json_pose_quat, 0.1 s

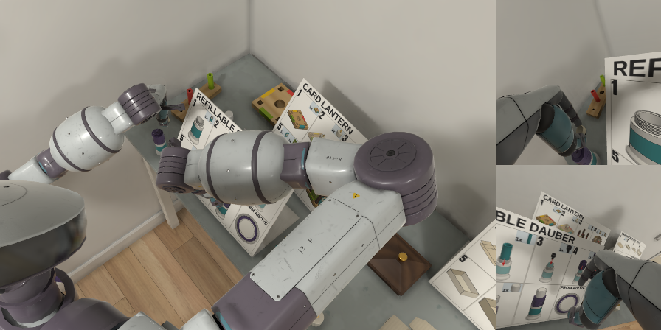R 481 -10 204, 0 0 -100, 72 -70 0, 31, tips 21 22 153, 22 94 154, 8 54 93. L 623 348 149, 7 0 -100, -74 -67 -5, 6, tips 22 -39 153, 24 -75 155, 9 -56 79. Base. Camera 74 -327 1191, 44 29 -85, 55 -83 0
{"right": {"position": [0.481, -0.010, 0.204], "rotation": [0.000, -0.922, -0.388, -0.001], "gripper": 0.031, "thumb": [0.021, 0.022, 0.153], "index": [0.022, 0.094, 0.154], "middle": [0.008, 0.054, 0.093]}, "left": {"position": [0.623, 0.348, 0.149], "rotation": [0.012, -0.914, 0.403, -0.032], "gripper": 0.006, "thumb": [0.022, -0.039, 0.153], "index": [0.024, -0.075, 0.155], "middle": [0.009, -0.056, 0.079]}, "base": [0.000, 0.000, 0.000]}

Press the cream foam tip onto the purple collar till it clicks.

{"right": {"position": [0.481, -0.009, 0.204], "rotation": [0.000, -0.922, -0.388, -0.002], "thumb": [0.022, 0.023, 0.153], "index": [0.021, 0.094, 0.154]}, "left": {"position": [0.595, 0.356, 0.152], "rotation": [0.015, -0.923, 0.384, 0.000], "gripper": 0.000, "thumb": [0.024, -0.051, 0.150], "index": [0.026, -0.063, 0.151]}}
